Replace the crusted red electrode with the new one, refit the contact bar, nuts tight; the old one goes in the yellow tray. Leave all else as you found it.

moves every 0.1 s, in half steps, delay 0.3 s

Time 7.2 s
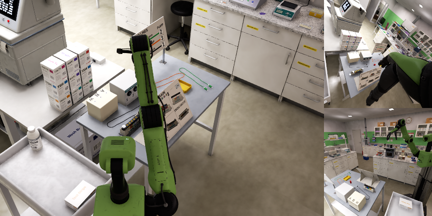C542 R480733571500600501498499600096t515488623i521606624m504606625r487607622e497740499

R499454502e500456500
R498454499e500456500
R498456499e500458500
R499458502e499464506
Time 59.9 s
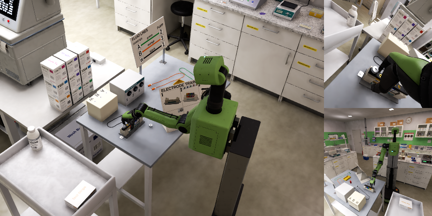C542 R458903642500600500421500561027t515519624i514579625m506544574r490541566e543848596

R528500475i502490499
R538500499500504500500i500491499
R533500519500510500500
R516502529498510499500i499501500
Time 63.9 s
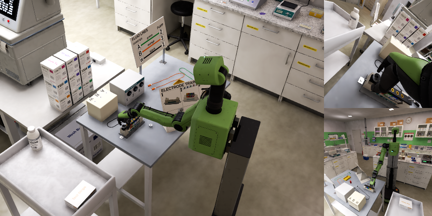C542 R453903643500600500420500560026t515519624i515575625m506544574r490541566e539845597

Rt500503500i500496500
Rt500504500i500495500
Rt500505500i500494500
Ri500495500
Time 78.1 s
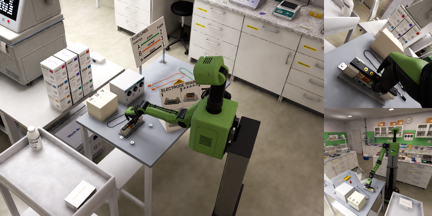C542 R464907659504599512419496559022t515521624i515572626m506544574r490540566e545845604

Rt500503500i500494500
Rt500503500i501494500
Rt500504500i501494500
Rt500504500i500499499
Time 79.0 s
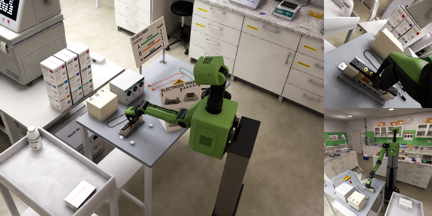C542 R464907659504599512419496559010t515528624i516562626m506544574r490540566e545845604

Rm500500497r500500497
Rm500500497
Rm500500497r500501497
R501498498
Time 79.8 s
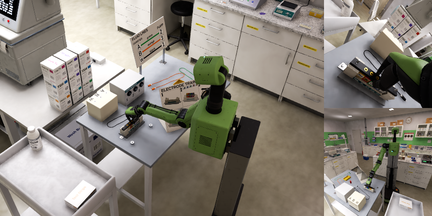C542 R464907659504599512419496559008t515530624i515561626m506544567r490541559e545845604

R498476499500500500500
hold
Rt501509497i502492497m500501499r500501499
hold
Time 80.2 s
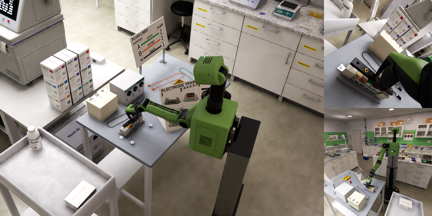C542 R464900659505599513419496559000t515535623i517552623m506544563r490542556e546846604

R500500500500500500500t499498502i499505503m500499512r500498510
Ri498505503
Rt499500502i498503503
Rt500491501i498513501
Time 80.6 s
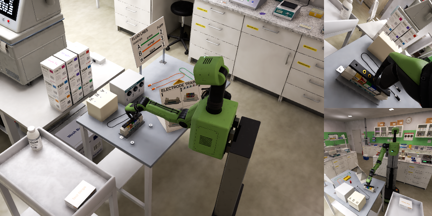C542 R464899659505599513419496559000t516538622i518550623m507544565r490542558e546846604

Rt500483500i499520500
Rt500483500i499519499
hold
hold
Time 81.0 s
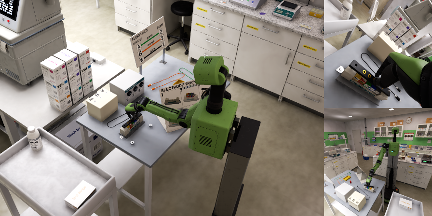C542 R464899658505599513419496559004t515533624i516559626m506544575r490541566e546846604

R503500499
hold
hold
hold
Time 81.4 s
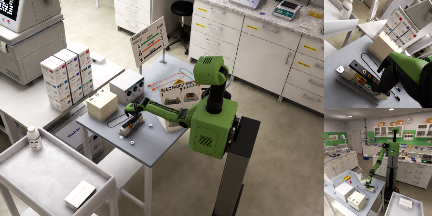C542 R464899658505599513419496559025t515519624i515575625m507544575r490541566e546846604

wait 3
R509502508503498497500t500504500i500498500
R516508518506496496500t501509499i501493499m500500498r500500498
R514516517t500504500i500498500m500500499r500499500
R510520513503498499500t500499500
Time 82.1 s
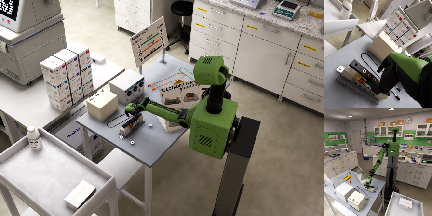C542 R464899659505599513419496559026t515518624i515575625m507544575r490541566e547846604

R506520507m500500501r500500501
R501516503
R500510500
hold
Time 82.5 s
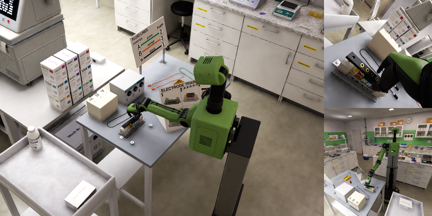C542 R468904662507598516418496557021t515522624i515572625m507544574r490540566e548846605

hold
Rt500504500i500497500
Rt500505500i500496500
Rt500505500i500496500
Rt500504500i500496500
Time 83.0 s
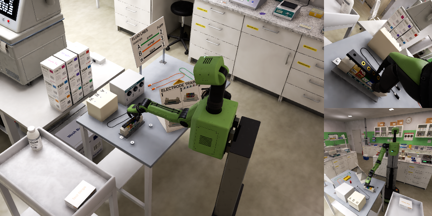C542 R468905662507598516418496557021t515522624i515572625m507543574r490540566e548845605

Rt500504500i500496500
Ri500496500
Rt500504500i500496500
Rt500504500i500496500
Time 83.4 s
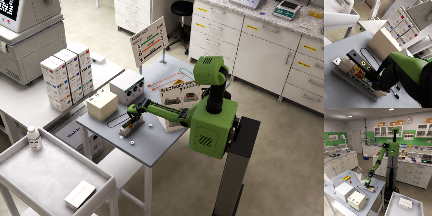C542 R468905662507598516418496557013t515528624i515567625m507543574r490540566e548845605

Rt500504500i499500500
Rt500503499i500496499
Rt501508497i502490497m500500497r500500498
Rt501513495i503484495r500500497
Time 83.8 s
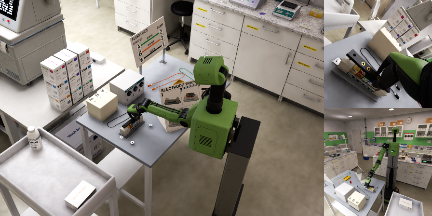C542 R468905662507598516418496557009t515530625i515565626m507544574r490540566e548845605

Rt501514495m500500497
Rt501514496m500500497r500500497
Rm500500497r500500497
Rm500500497
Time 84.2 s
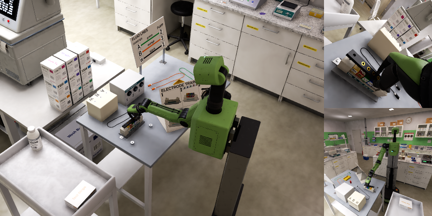C542 R468905662507598516418496557007t515531624i516563625m507544572r490540564e548845605

Rm500500497r500500497
R499498497
R499490497m500500497r500501497
R500482500501500498500
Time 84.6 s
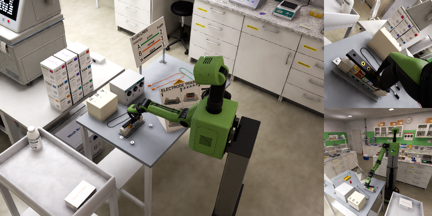C542 R468905662507598516418496557007t515531624i516563625m507544568r490540561e548845605

R500476500t502514496m500500497r500501498
R499476497
R500478500
R500480500m500501499r500501499
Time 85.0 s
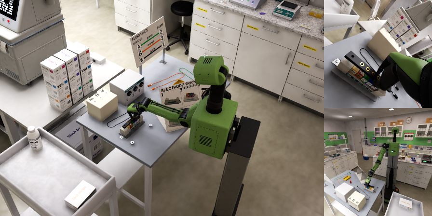C542 R468902662507598517418496557007t515531624i516563625m507544565r490541557e548846606

R500488500500500500500
hold
hold
hold
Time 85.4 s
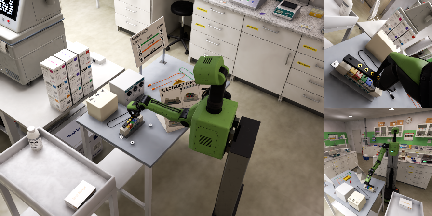C542 R467898662508598517418496557007t515532624i516563625m507545563r490542556e549846606

hold
hold
hold
R504480495500502500500
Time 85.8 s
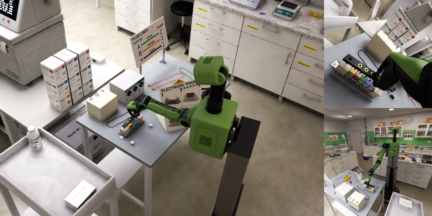C542 R468898662508598517418496557007t515532624i516563625m507545563r490543556e549846606

R513466486500504504500
R536478463499508513500
R559504440497510518500
R571534426494506515500
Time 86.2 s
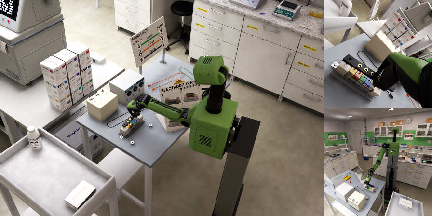C542 R468895662507598517419496558007t515532624i516563625m507545563r490543556e549846606

R569558425491500505500
R556576435491494496500
R540584448492492492500
R525578467494494493500
